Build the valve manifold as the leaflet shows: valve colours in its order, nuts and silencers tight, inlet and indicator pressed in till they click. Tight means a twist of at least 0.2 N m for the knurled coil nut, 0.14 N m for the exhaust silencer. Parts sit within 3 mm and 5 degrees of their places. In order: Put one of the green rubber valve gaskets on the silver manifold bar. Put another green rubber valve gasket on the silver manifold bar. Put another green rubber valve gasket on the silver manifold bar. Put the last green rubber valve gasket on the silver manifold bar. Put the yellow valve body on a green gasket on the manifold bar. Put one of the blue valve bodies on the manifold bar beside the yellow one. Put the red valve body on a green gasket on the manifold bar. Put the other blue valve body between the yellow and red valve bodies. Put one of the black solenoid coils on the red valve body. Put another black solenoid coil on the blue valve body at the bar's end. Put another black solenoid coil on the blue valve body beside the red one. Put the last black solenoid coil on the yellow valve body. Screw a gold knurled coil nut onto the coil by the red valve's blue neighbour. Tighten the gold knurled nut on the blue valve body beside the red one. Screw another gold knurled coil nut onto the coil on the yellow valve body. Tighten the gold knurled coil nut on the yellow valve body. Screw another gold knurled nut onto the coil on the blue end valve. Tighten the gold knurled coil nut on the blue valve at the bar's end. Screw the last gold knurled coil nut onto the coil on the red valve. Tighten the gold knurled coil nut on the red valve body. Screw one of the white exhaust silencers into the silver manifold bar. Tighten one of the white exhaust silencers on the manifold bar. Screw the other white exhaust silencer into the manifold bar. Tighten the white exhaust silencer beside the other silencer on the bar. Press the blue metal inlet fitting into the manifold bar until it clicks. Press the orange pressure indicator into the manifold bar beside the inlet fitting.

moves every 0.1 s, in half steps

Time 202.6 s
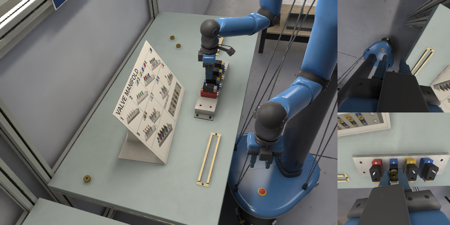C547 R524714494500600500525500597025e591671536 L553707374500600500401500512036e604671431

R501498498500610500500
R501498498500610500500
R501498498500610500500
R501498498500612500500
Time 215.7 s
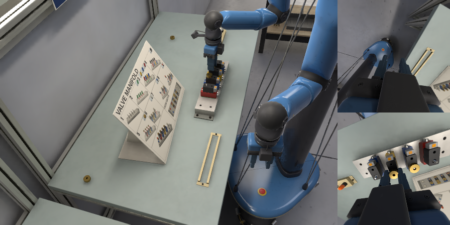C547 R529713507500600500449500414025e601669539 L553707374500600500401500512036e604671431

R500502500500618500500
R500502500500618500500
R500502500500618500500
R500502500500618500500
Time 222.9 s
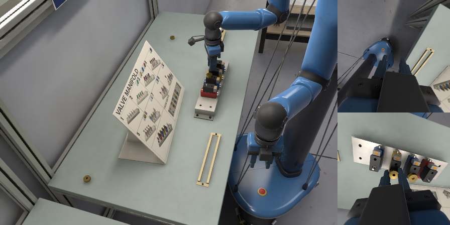C547 R528714507500600500508500400025e600670539 L553707374500600500401500512036e604671431

R501500498500592500500
R501498498500612500500
R501498498500616500500
R501498498500616500500
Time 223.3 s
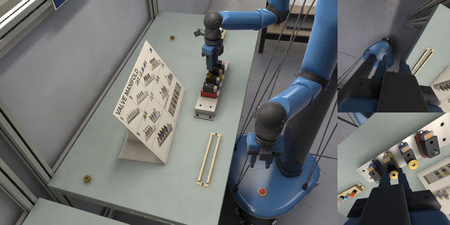C547 R528714507500600500431500428025e600670539 L553707374500600500401500512036e604671431

R501498498500616500500
R501500498500616500500
R501500498500616500500
R501500498500618500500
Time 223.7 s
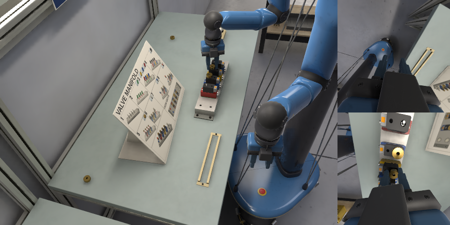C547 R529714507500600500400500508025e601670539 L553707374500600500401500512036e604671431

R500500497500618500500
R500500497500616500500
R498498499500616500500
R498498499500616500500
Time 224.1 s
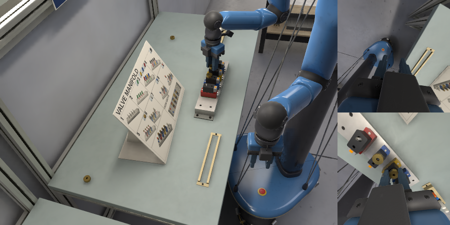C547 R529714507500600500443500582025e601670539 L553707374500600500401500512036e604671431

R498500499500616500500
R498500499500616500500
R498500499500616500500
R498500499500616500500
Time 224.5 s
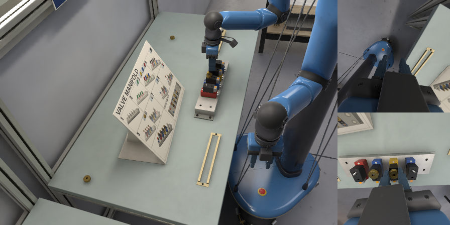C547 R529714507500600500517500599025e601669539 L553707374500600500401500512036e604671431

R498498499500616500500
R500498500500616500500
R500498500500616500500
R500500500500616500500
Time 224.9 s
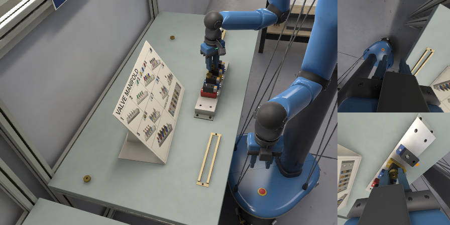C547 R529714507500600500592500540025e601669539 L553707374500600500401500512036e604671431

R500500500500616500500
R500498500500618500500
R500498500500616500500
R500498500500616500500
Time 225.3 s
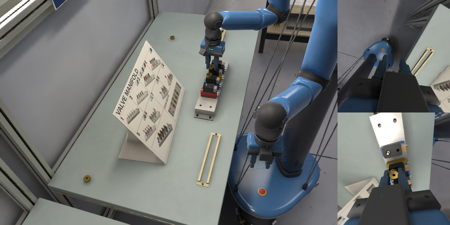C547 R528714507500600500589500454025e601669539 L553707374500600500401500512036e604671431

R500498500500608500500
R500498500500568500500
hold
hold
